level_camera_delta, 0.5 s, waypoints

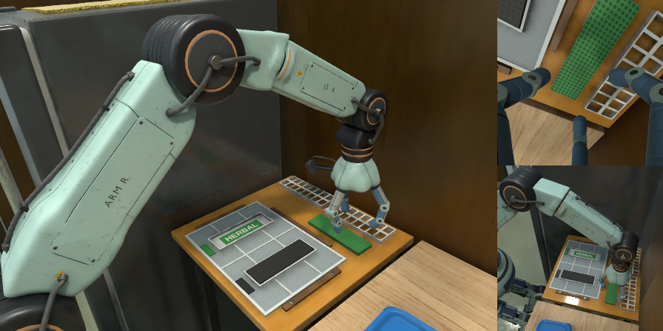R 192 472 636, 1 100 0, 81 -1 58, 71, tips 0 -44 147, 37 22 146, -37 21 146. Base. Camera 1332, -3 46 89, 100 7 0

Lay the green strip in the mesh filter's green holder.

R500552504501500501501t500500500i500500500m500500500 B500500500
